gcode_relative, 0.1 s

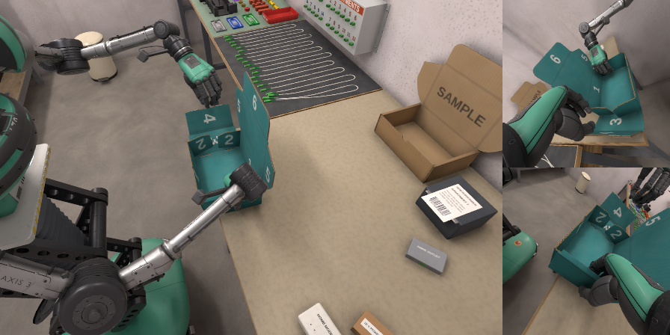R 489 -96 27, 0 -7 -100, -1 100 -7, 10, tips 16 37 123, 21 62 125, 4 62 125, -12 61 122, -28 59 109. L 487 205 152, 16 -17 -97, -38 90 -22, 15, tips 15 -31 124, 21 -62 125, 4 -61 125, -13 -62 121, -27 -64 109. Base. Camera 419 -531 693, 17 62 -76, 95 -30 -4

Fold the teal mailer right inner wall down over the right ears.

T1 G91 G1 X0.0 Y0.0 Z0.0 A0.0 B0.0 C0.0 S8.8
T1 M100 (index) 0.2 0.9 0.2
T2 G91 G1 X-1.6 Y17.1 Z-3.0 A-3.3 B-0.4 C1.9 S3.9
T2 M100 (index) 0.0 0.9 0.0
